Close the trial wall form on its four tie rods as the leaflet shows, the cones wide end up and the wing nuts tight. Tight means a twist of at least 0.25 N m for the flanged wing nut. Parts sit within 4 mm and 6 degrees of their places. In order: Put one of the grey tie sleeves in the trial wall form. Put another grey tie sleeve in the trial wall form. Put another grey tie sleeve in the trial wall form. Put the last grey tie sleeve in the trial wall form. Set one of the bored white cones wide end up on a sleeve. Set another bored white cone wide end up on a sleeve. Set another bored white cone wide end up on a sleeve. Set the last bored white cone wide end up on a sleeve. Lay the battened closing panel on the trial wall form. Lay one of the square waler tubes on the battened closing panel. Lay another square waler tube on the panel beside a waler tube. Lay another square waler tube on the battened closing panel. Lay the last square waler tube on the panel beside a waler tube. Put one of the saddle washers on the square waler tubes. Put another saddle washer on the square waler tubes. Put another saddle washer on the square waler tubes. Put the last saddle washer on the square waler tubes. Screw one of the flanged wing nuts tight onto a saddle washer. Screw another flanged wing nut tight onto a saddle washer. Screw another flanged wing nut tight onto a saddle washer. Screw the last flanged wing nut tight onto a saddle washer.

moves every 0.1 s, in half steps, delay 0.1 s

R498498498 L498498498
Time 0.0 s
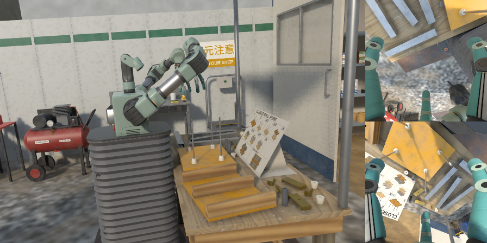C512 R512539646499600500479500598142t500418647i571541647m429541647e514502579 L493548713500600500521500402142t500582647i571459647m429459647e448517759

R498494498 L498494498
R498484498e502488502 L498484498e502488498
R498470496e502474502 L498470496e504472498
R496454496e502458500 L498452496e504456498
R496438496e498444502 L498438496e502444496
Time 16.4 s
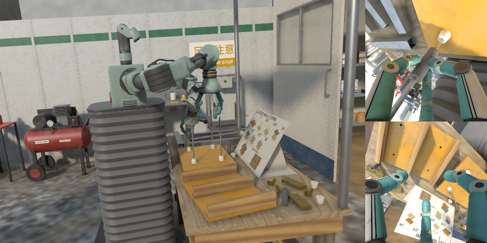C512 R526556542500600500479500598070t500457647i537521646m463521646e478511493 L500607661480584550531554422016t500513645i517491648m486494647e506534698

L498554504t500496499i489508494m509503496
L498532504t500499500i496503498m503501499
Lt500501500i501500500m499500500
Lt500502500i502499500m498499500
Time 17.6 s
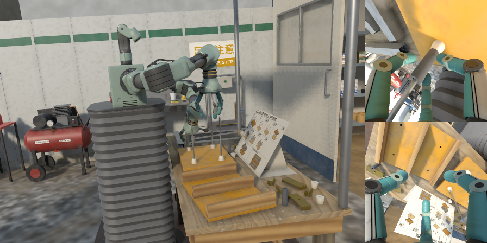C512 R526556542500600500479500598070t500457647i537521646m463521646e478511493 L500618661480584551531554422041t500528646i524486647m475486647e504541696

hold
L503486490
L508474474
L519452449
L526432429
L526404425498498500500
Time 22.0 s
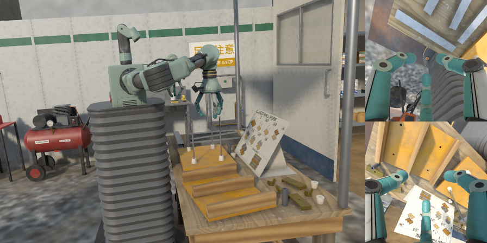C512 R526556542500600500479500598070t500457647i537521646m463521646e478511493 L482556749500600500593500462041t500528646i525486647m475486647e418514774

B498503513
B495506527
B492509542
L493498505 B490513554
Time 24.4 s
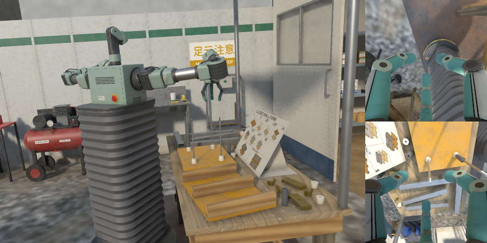C512 R539556662500600500414500551070t500457647i537521646m463521646e540511589 L358556771500600500591500542041t500528646i525486647m475486647e298514744

B516496578
B516496573
B514497565
B512498556
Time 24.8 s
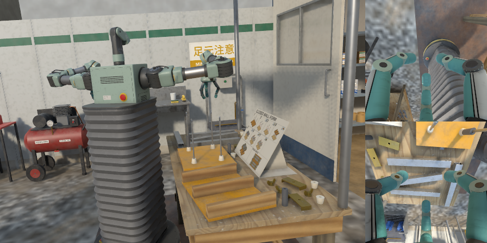C512 R536556696500600500405500532070t500457647i537521646m463521646e552511625 L336556763500600499580500560041t500528646i525486647m475486647e283514723

B509498544
B506498530
B503499515
hold
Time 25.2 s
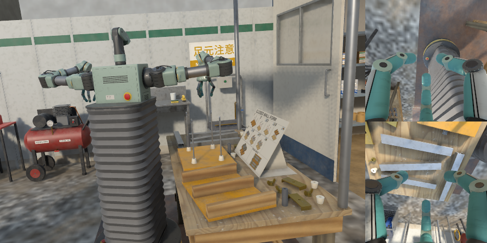C512 R531556713500600500402500521070t500457647i537521646m463521646e556511648 L324556757500600499573500569041t500528646i525486647m475486647e276514710

hold
hold
hold
hold
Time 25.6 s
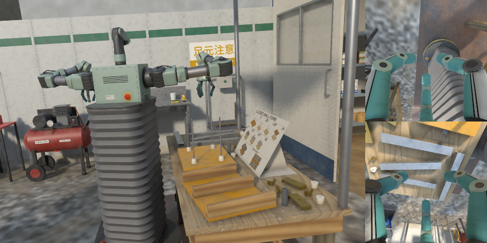C512 R531555713500600500402500521070t500457647i537521646m463521646e556511649 L324556757500600500572500569041t500528646i525486647m475486647e276514709

E497500
E481498
E453495
E418492
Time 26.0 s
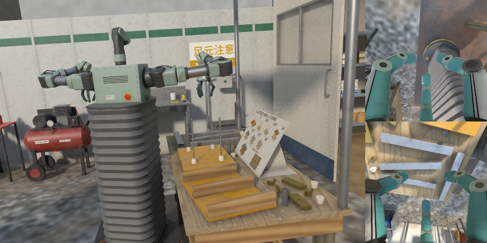C512 R531556714500600500402500521070t500457647i537521646m463521646e556511649 L324556757500600499572500569041t500528646i525486647m475486647e276514709

E386489
E361486
E347485
E344484
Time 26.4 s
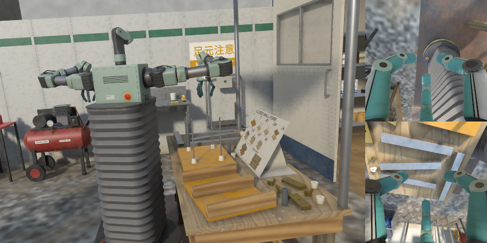C512 R531556713500600500402500521070t500457647i537521646m463521646e556511649 L324556757500600499572500569041t500528646i525486647m475486647e276514709

E353485
E374487
E404490
E440494
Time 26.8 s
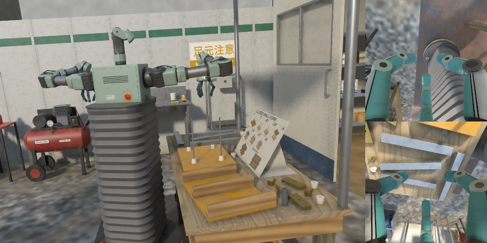C512 R531556713500600500402500521070t500457647i537521646m463521646e556511649 L324556757500600499572500569041t500528646i525486647m475486647e276514709

hold
hold
hold
hold
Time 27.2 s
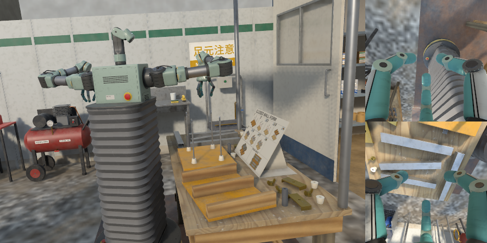C512 R531556713500600500402500521070t500457647i537521646m463521646e556511649 L324556757500600499572500569041t500528646i525486647m475486647e276514709

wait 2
R514506494500498500500t500504499i497499500m503498500
R530518487500496500500t500512499i490494500m510494500
R559540478498484502500t500512500i490494500m510494500
R581558471498472502500t500510500i490494500m509495500
R589564469496462502500t500506499i492496498m508496498
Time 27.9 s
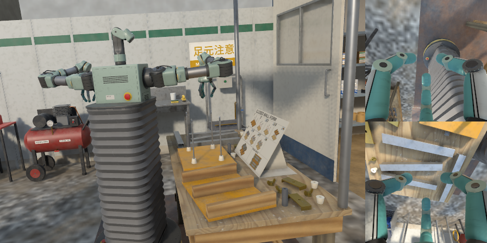C512 R535558712500600500402500518052t500467646i530517646m470517646e556513646 L324556757500600499572500569041t500528646i525486647m475486647e276514709

R585562471496458502500t500502500i498499500m502499500
R575556476496458502500t500506498i493496498m507496498
R565550478496458500500t500513496i485491494m515491494
R557546480496462500500t500502500i498499500m502499500
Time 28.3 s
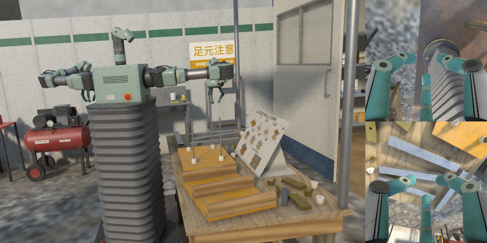C512 R548568708498600497400498498038t500473646i523514646m477514646e556516640 L325556757500600500572500569041t500528646i525486647m475486647e276514709

R549540482496464500500t500494503i506503503m494503503
R547538482496466500500t500492503
R547536482496466500500
R547536482496464500500
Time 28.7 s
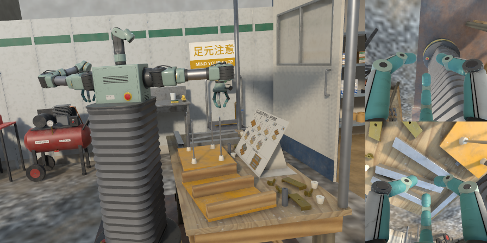C512 R557575706498600495403497478036t500473647i522513646m478513646e556518638 L324556757500600499572500569041t500528646i525486647m475486647e276514709

R547538482496464500500i501501500
R551540482496460500500
R555544480494456500500
R551542482494458498500
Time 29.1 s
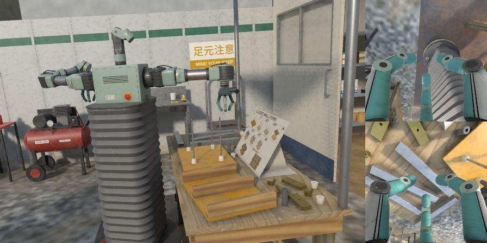C512 R564581703499600492409495459039t500472647i524514647m476514647e556519638 L324556757500600499572500569041t500528646i525486647m475486647e276514709

R545538483496462498500
R540532485496468498500
R538530485496470498500
R540530485496468498500
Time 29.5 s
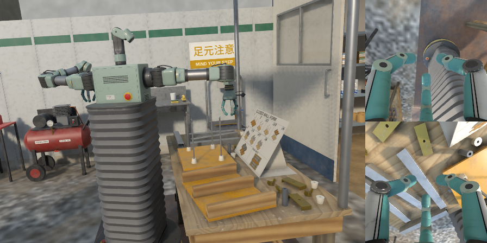C512 R572588700501599489420494441039t500472647i524514647m476514647e556519639 L325556757500600499572500569041t500528646i525486647m475486647e276514709

R542534485496466498500
R544536485496464498500
R546536485496464498500
R544536485496466498500
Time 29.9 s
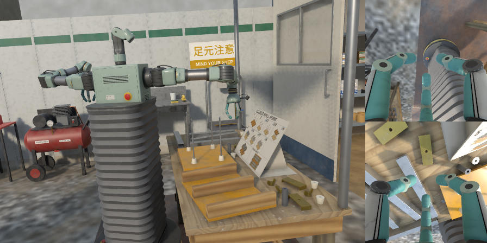C512 R579594698503599487431493428039t500472647i524514647m476514647e556520640 L324556757500600500572500569041t500528646i525486647m475486647e276514709

R542534485498468498500
R542534485498468498500
R543536483498466496500
R553546480496460496500
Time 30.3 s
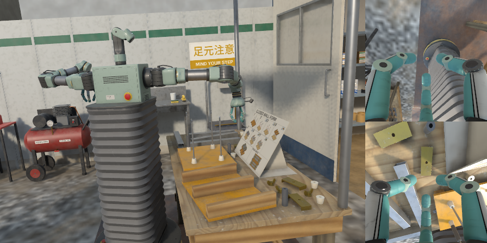C512 R586600696506599486445492417039t500472647i524514647m476514647e556520642 L325556757500600499572500569041t500528646i525486647m475486647e276514709

R567558476496454496500
R583574471496450496500e503510544
R591582469496450494500e500518556
R581572473496458494500e498520556
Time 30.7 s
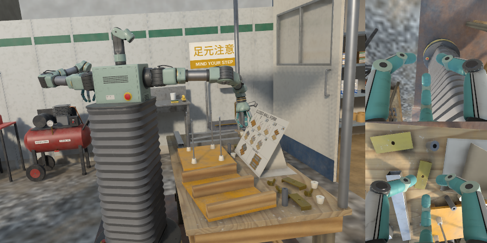C512 R595608693511598486466490407039t500472647i524514647m476514647e556522646 L324556757500600500572500569041t500528646i525486647m475486647e276514709

R561554478498470494500e497524542
R536530485
R516514491
hold
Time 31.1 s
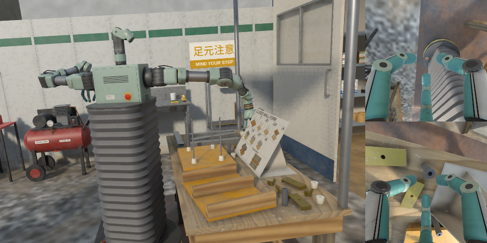C512 R607619690515598487484489402039t500472647i524514647m476514647e556525653 L325556757500600499572500569041t500528646i525486647m475486647e276514709

hold
hold
R504508500
R510522500
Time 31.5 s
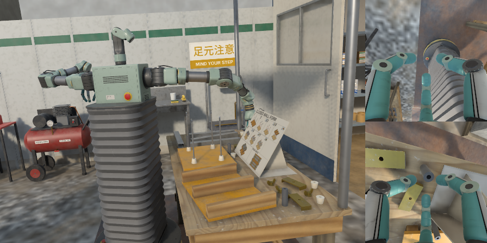C512 R607620689516598487485490402039t500472647i524514647m476514647e556526653 L325556757500600500572500569041t500528646i525486647m475486647e276514709

R514542498
R514556494
R510558492
R508550492t500505500i496498500m504498500
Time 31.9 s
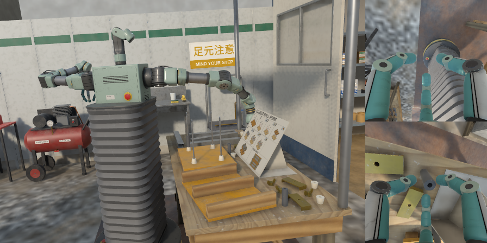C512 R610626689516598487484489402039t500472647i524514647m476514647e555529657 L325556757500600499572500569041t500528646i525486647m475486647e276514709

R504532494i496497500m505497500
R502516496t500506500i496497500m505497500
Rt500506500i495497500m505497500
Rt500505500i495497500m505497500
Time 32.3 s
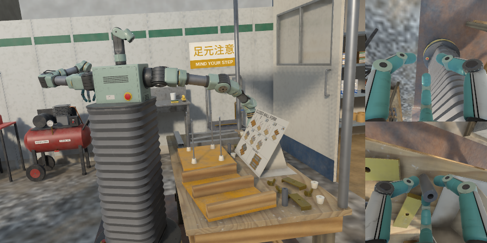C512 R611632688516598487484489402029t500478647i520511647m481511647e554534661 L325556757500600499572500569041t500528646i525486647m475486647e276514709

Rt500505500i495497500m505497500
Rt500505500i495497500m505497500
Rt500506500i497499500m503499500
Rt500503498i495497497m505497497
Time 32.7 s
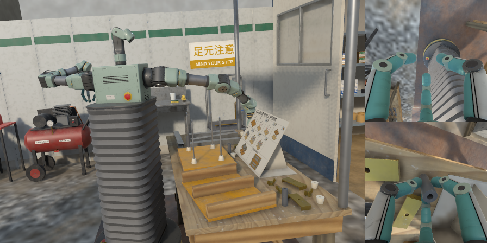C512 R611632688516598487485490402019t500484647i516509648m485509648e554535661 L325556757500600500572500569041t500528646i525486647m475486647e276514709

Rt500506496i490494494m510494494
Rt500509495i486492492m514491492
Rt500510495i488493493m513493493
Rm512493493
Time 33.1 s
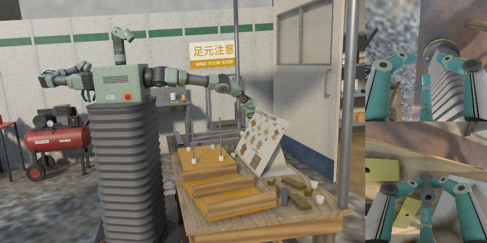C512 R611632688516598487485490402016t500484647i514508646m486508647e554535661 L325556757500600499572500569041t500528646i525486647m475486647e276514709

Ri489494494
hold
hold
R502482500
R506462500500502500500
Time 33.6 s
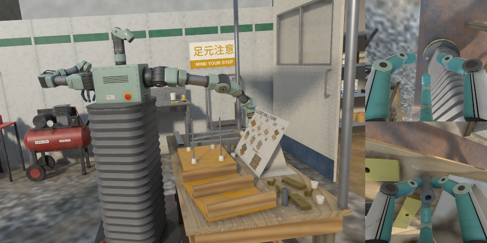C512 R611632688516598487485490402016t500484646i514508646m486508646e554535661 L325556757500600499572500569041t500528646i525486647m475486647e276514709

R514422502500504500500
R516386501500508500500
R512354500500512500500
R498336496502516502500
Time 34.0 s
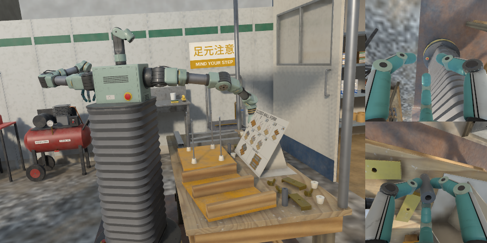C512 R613623689516598487483490402016t500484646i514508646m486508646e555530659 L325556757500600499572500569041t500528646i525486647m475486647e276514709

R480328491502520502500
R457328483502522502500
R433336478500524500500
R413348471500526500500
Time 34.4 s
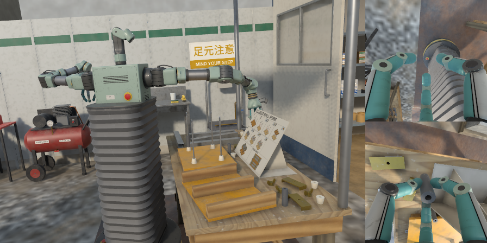C512 R611598688514598487474490404016t500484646i514508646m486508646e556520647 L325556757500600499572500569041t500528646i525486647m475486647e276514709

R393362465500526500500i490493494m511492493 L498498498
R377376462500528502500
R363392458502528502500
R353408457502528502500
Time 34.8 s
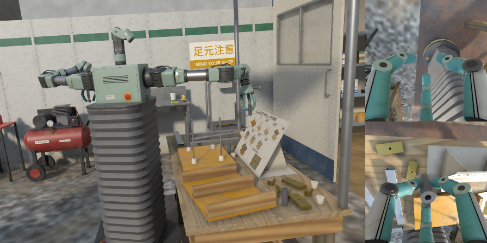C512 R596576684512598485462491408016t500484646i514508646m486508646e555520631 L325556757500600499572500569041t500528646i525486647m475486647e276514709

R342422453502526502500e482494429
R336436451500526502500e480478435 Le502496502
R332448449500524502500e478466439 Le502496502
R330458449498522504500e478462445 Le502498502
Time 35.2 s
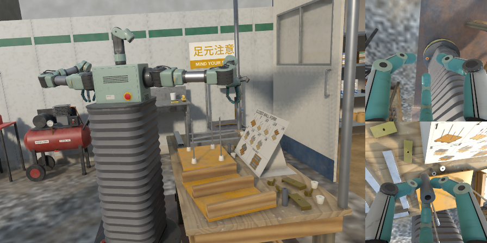C512 R574563677510599486449493414016t500484646i514508646m486508646e551521619 L325556757500600499572500569041t500528646i525486647m475486647e276513709

R336470451498518504500e481468455
R346482453498516504500e483472463
R375492462e489480476
R407498471498508502500e493484484
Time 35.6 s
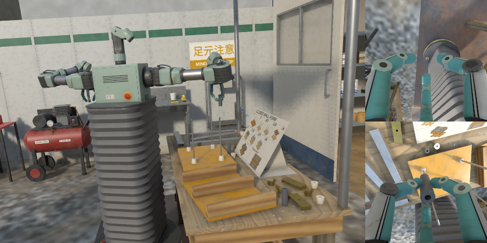C512 R549558670508599485440493420016t500484646i514508646m486508646e548516611 L324556757500600499572500569041t500528646i525486647m475486647e276513709

R445498484e498486492
R472500491
Rt500510495i490493495m511492494
R496498496500500502500
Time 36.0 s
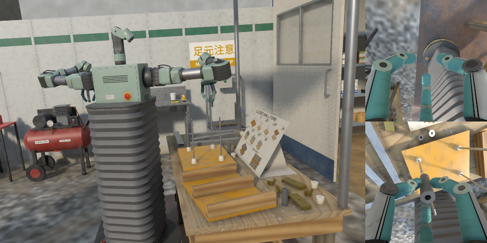C512 R537558667507599484437492422016t500484646i514508646m486508646e547514609 L324556757500600499572500569041t500528646i525486647m475486647e276513709

hold
hold
R498510498506500500500
R498520498510500498500
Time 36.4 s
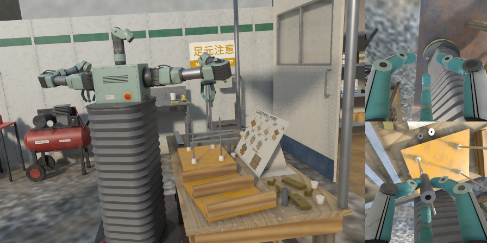C512 R537558667506599484437492422016t500484646i515508646m486508646e547513608 L324556757500600499572500569041t500528646i525486647m475486647e276514709

R496528500510500498500
R496526498508498498500
R498522500
R498516498
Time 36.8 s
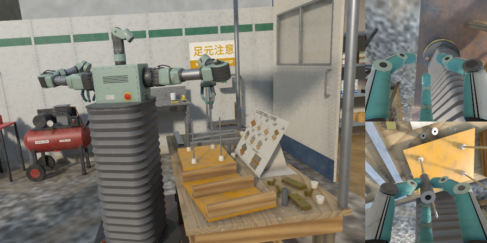C512 R536562667507599489437496422016t500484646i515508646m486508646e546515606 L324556757500600500572500569041t500528646i525486647m475486647e276514709

hold
R500504498
hold
hold
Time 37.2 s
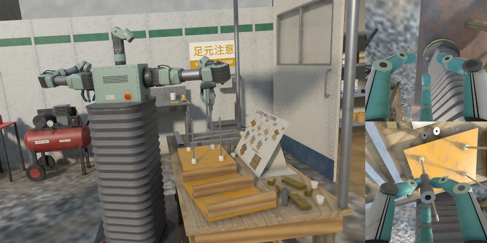C512 R536564667508599489438496422016t500484646i515508646m486508646e545516605 L324556757500600499572500569041t500528646i525486647m475486647e276514709

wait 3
R500498498
hold
hold
R502514498504500502500
R502530498510500506500
